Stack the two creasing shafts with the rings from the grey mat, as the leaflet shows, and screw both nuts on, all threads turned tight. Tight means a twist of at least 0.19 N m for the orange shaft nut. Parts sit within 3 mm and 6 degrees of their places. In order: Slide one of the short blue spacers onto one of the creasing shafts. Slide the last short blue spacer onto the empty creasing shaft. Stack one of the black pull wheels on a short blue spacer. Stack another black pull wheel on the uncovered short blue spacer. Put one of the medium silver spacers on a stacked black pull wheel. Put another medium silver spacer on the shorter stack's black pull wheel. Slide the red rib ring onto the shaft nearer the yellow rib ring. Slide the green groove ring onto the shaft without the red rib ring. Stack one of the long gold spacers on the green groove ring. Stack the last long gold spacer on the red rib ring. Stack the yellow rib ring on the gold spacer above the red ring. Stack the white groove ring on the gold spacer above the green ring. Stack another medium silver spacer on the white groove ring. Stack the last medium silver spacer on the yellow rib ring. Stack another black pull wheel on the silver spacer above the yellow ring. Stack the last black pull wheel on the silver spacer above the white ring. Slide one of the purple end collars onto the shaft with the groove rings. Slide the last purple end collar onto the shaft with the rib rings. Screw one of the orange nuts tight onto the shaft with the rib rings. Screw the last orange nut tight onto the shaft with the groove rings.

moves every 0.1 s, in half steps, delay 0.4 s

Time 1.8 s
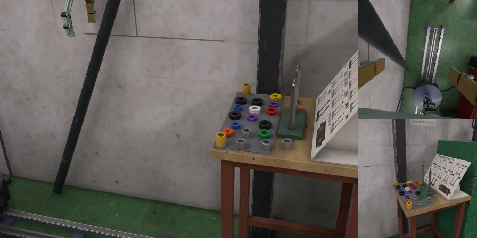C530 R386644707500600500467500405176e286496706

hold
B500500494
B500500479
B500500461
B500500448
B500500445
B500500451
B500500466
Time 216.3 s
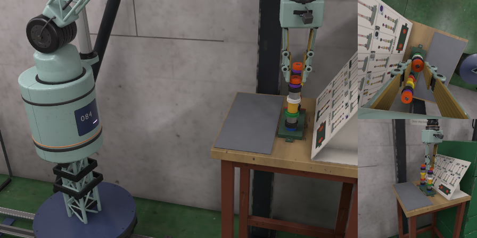C530 R584646564500600500404500529036e484511600

R499500498500578500500
R499500498500580500500
R499500498501580502500
R499500498501578502500
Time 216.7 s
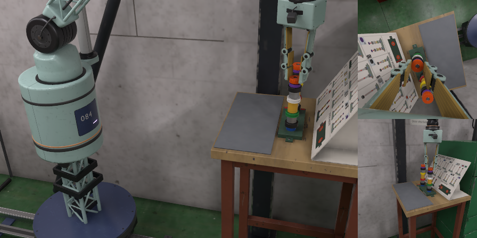C530 R584646564500600500438500578036e484511601

R499500498500572500500
R499500498500546500500
hold
hold
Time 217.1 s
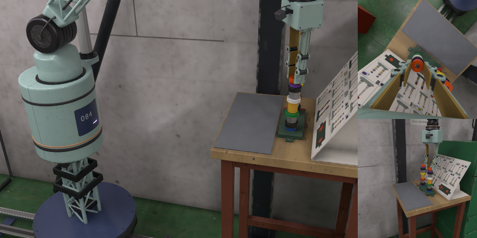C530 R584646564500600500494500600036e484511600

hold
R499500498500500500515
hold
hold
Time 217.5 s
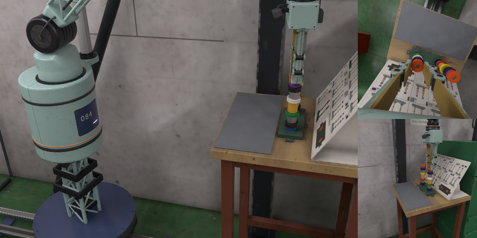C530 R584646564500600500514500599036e484511600

hold
hold
hold
R500500500500480500500
R500500500500448500500
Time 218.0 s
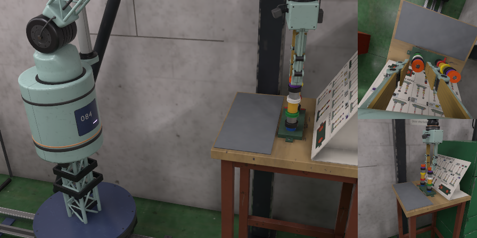C530 R584646563500600500515500599051e484511600

R500500500500428500500
R501500502500422500500
R501500502500420500500
R500500500500420500500
R499500498500422500500
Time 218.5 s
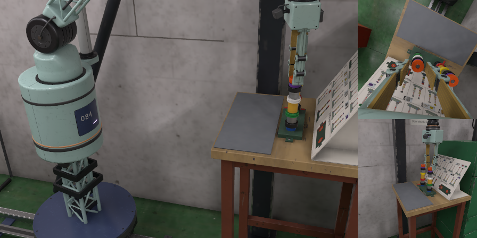C530 R584646563500600500489500599051e484511600

R500500500500422500500
R500500500500420500500
R500500500500420500500
R500500500500422500500
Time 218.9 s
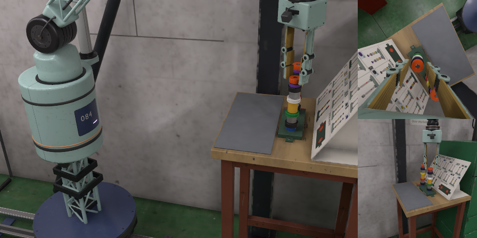C530 R584646563500600500434500575051e484511600

R500500500500422500500
R500500500500422500500
R500500500500422500500
R500500500500422500500
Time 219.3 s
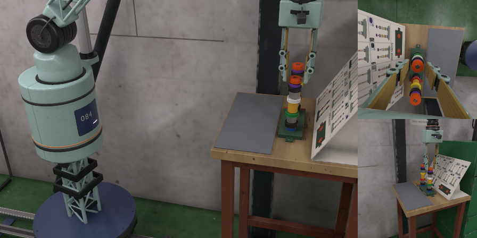C530 R584646563500600500403500524051e484511600

R500500500500420500500
R500500500500420500500
R500500500500422500500
R500500500500422500500
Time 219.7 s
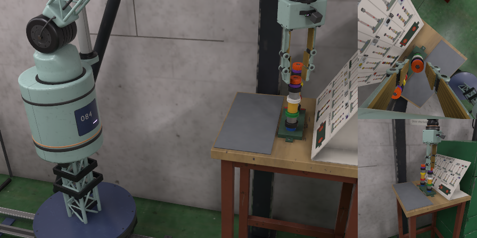C530 R584646564500600500406500465051e484511600

R500500500500422500500
R500500500498422501500
R500500500498420501500
R498500501500420500500
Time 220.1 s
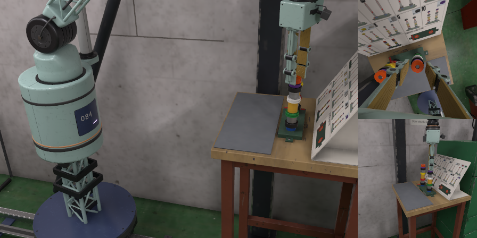C530 R584646564500600500443501418051e484511600

R499500498500422500500
R500500500500422500500
R501500502500422500500
R500500500500422500500
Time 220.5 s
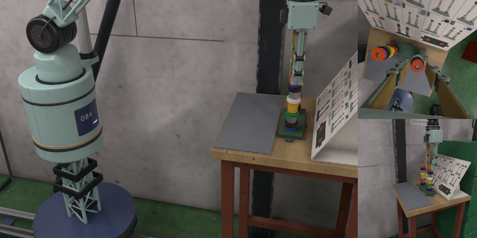C530 R584646564500600500500500400051e484511600

R499500498500420500500
R500500500500420500500
R500500500500422500500
R500500500500422500500
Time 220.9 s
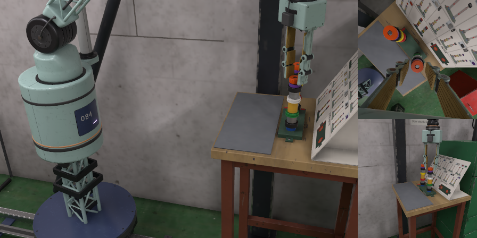C530 R584646564500600500557500418051e484511600

R500500500500422500500
R500500500500422500500
R500500500500422500500
R500500500500420500500
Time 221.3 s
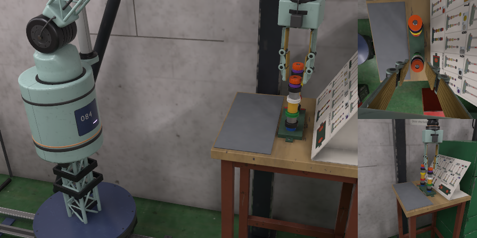C530 R584646564500600500591500458051e484511600

R500500500500420500500
R500500500500422500500
R500500500500422500500
R500500500500440500500
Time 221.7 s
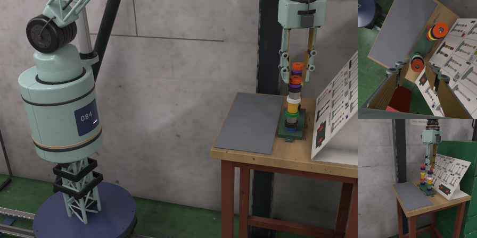C530 R584646563500600500597500525051e484511600

R500500500500472500500
hold
hold
R500500500500500500478
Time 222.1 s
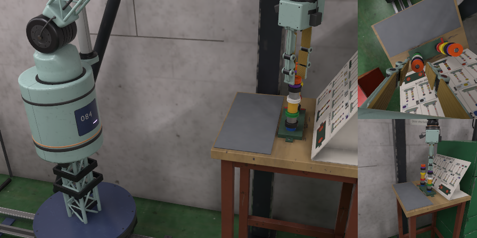C530 R584646564500600500571500570051e484511601

hold
hold
hold
hold
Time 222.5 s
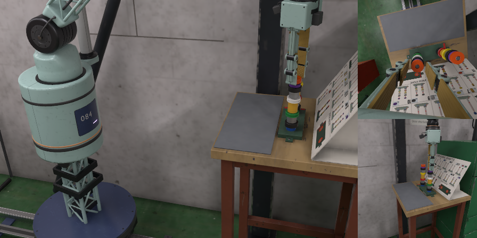C530 R584646564500600500561500579051e484511601

hold
hold
hold
R500500500500518500493
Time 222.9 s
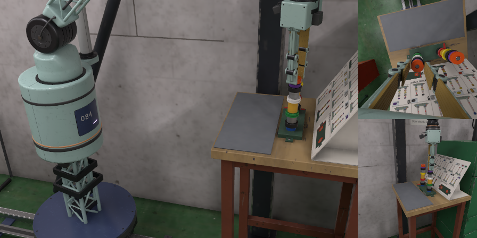C530 R584646564500600500561500579036e484511601

R500500500500550500500
R500500500500574500500
R500500500500580500500
R500500500500578500500
R500500500500578500500
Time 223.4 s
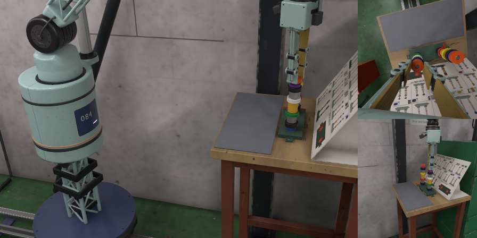C530 R584646564500600500566500575036e484511601

R500500500500580500500
R500500500500580500500
R500500500500578500500
R500500500500578500500
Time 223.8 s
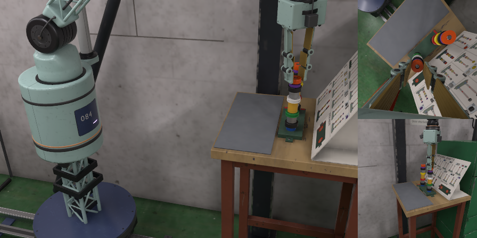C530 R584646564500600500598500520036e484511600

R500500500500580500500
R500500500500580500500
R500500500500578500500
R500500500500578500500
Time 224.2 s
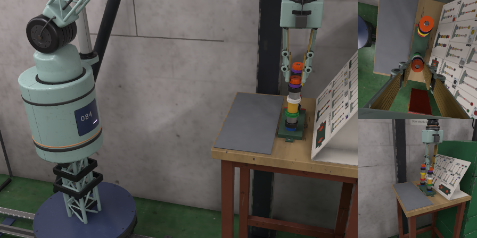C530 R584646564500600500595500468036e484511600

R500500500500580500500
R500500500500580500500
R500500500500578500500
R500500500500578500500
